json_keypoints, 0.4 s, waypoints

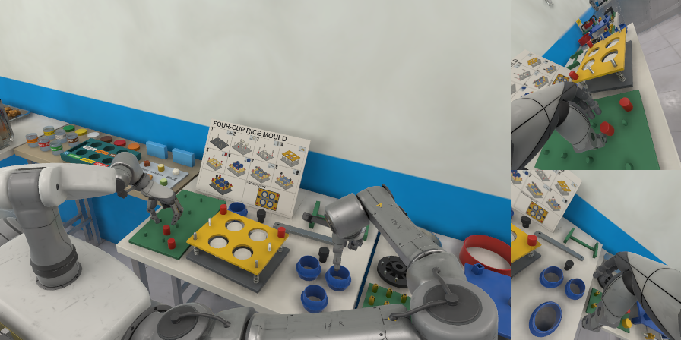R 593 -329 187, 0 0 -100, 100 -1 0, 77, tips 11 5 134, 26 97 136, 7 98 135, -11 43 71. L 554 264 70, 0 0 -100, -57 82 0, 37, tips 14 -24 134, 26 -77 135, 6 -77 135, -11 -44 71. Base. Camera -171 -496 893, 74 42 -52, 51 -86 3
{"right": {"points": [592.9, -329.5, 306.9, 544.5, -329.1, 186.9, 641.2, -329.7, 186.8], "thumb": [11.1, 4.6, 133.9], "index": [25.5, 97.2, 135.6], "middle": [6.6, 97.6, 135.1], "ring": [-10.9, 43.5, 71.3]}, "left": {"points": [553.4, 264.1, 190.1, 537.6, 287.3, 70.0, 570.3, 240.7, 70.2], "thumb": [14.2, -23.9, 133.8], "index": [25.7, -76.7, 135.2], "middle": [6.4, -77.3, 135.5], "ring": [-10.7, -43.7, 71.4]}, "base": [0.0, 0.0, 0.000]}

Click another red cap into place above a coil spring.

{"right": {"points": [593.0, -329.5, 306.7, 544.6, -329.0, 186.8, 641.3, -329.6, 186.7], "thumb": [11.2, 4.6, 133.9], "index": [25.6, 98.0, 135.8], "middle": [6.6, 97.4, 135.0], "ring": [-10.9, 43.5, 70.9]}, "left": {"points": [553.1, 263.6, 172.1, 538.1, 285.5, 52.0, 568.9, 241.5, 52.2], "thumb": [14.7, -26.4, 133.8], "index": [25.7, -74.2, 135.2], "middle": [6.4, -73.8, 135.5], "ring": [-10.7, -43.7, 70.7]}}
